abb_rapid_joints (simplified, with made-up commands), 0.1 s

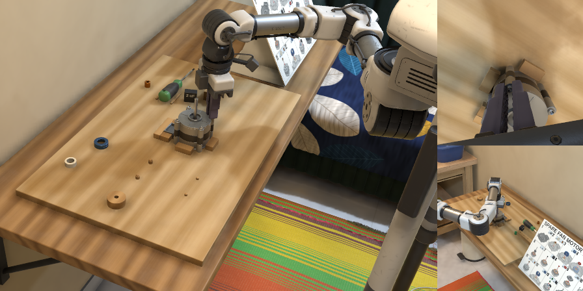R joints 56 90 -85 121 -87 95 6, 650 31 97, 0 0 -100, -86 51 0, 8. Torso joints 627. Base. Camera -33 1008 898, 44 -66 -60, -79 -61 9
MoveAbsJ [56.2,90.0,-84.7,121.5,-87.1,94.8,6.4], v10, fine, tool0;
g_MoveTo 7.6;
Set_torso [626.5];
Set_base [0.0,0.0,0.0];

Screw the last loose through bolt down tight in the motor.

g_MoveTo 22.6;
Set_base [0.1,0.1,0.0];
